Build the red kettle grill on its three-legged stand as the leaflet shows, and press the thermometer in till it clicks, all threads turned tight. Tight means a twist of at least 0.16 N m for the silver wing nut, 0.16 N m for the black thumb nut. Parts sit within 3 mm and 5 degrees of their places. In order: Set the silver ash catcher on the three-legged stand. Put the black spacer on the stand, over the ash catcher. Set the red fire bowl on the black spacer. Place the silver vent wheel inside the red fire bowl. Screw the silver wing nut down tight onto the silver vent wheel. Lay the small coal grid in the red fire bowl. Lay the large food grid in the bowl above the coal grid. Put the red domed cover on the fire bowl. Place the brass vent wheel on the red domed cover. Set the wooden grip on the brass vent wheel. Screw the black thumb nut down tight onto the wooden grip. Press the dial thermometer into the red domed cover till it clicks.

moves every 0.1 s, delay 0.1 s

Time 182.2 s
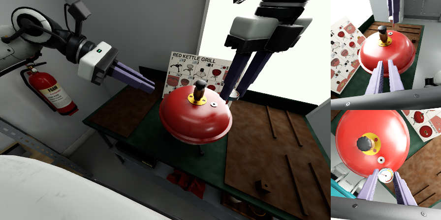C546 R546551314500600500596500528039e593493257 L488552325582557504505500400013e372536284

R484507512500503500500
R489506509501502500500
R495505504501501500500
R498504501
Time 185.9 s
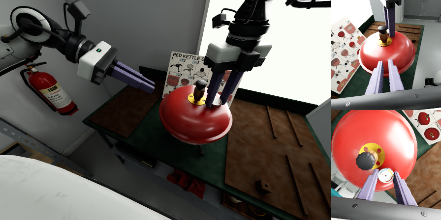C546 R539562319500600500597500523039e589496263 L488552325582557504505500400013e372536284

R500500500
hold
R500498500
R500489500501500500500
R502481500503499501500
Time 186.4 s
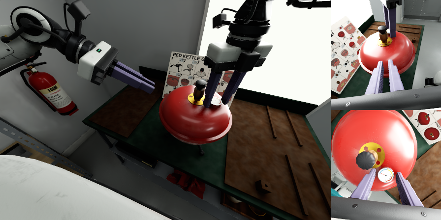C546 R539561319500600501597500523054e589495262 L488552325582557504505500400013e372536284

R510482496506496503500
R519487491511494505500
R531493485516492507500
R539499479520490509500
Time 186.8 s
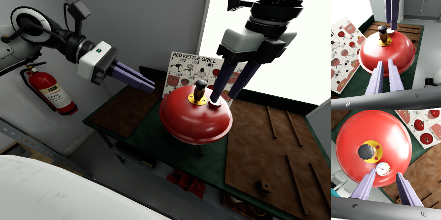C546 R545554316494599514595501530054e604495249 L488552325582557504505500400013e372536284

R541503477522489510500
R540505477521489509500
R535505478518490508500
R531505481516492507500
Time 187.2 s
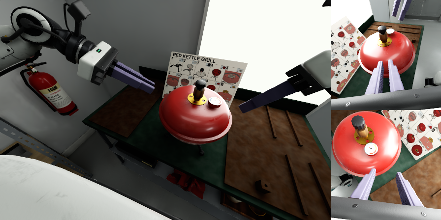C546 R563556306476587543589502546054e627514217 L488552325582557504505500400013e372536284

R524504485512494506500
R516503490508496504500
R508502495504498502500
hold
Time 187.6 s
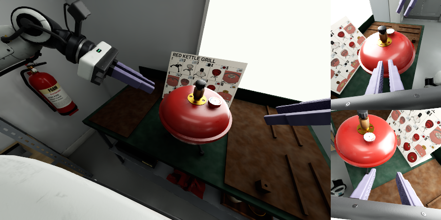C546 R572557301466577554585500553054e631525202 L488552325582557504505500400013e372536284

hold
hold
hold
hold
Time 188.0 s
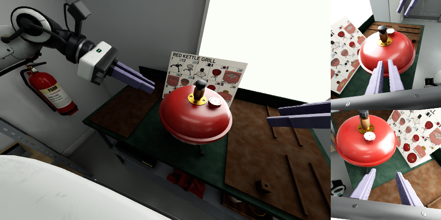C546 R572557300465576554584500554054e631526201 L488552325582557504505500400013e372536284

hold
hold
hold
hold
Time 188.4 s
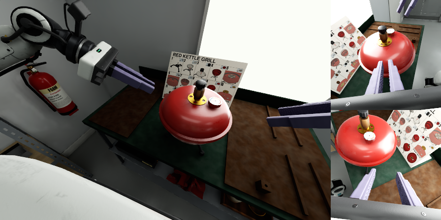C546 R572557300465577554584500554054e631526201 L488552325582557504505500400013e372536284

hold
hold
hold
hold
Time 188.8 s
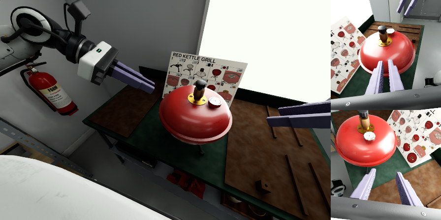C546 R572557300465577554584500554054e631526201 L488552325582557504505500400013e372536284

done
